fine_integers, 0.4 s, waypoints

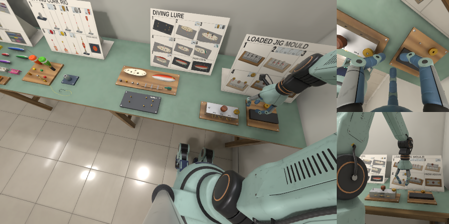R 358 -159 104, -1 1 -100, -1 -100 -1, 38, tips 0 -27 147, 23 14 147, -23 14 146. Base. Camera 36 222 624, 35 8 -93, 21 -98 0
35845,-15855,10423,-31310,153,128,3756,0,-2727,14674,2293,1352,14660,-2258,1377,14628,0,0,0

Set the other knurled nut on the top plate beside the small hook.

39237,-22816,10048,-28928,-12106,38,3756,0,-2724,14683,2240,1326,14601,-2272,1380,14623,2,-11,4
